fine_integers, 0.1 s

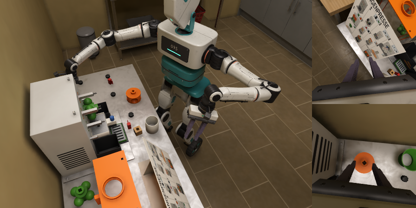R 655 -460 136, 25 -14 -96, -48 -87 0, 64. L 450 377 299, 34 -4 -94, 58 -77 25, 40. Base. Camera 987 642 1190, -48 -45 -75, -68 73 0
65469,-45976,13572,29411,-7598,4365,6425,45038,37672,29930,27813,9815,4645,4016,0,0,0

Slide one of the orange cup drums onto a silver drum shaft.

65514,-46061,13013,29414,-7605,4364,6425,45024,37667,29910,27813,9815,4646,4016,0,-5,-1
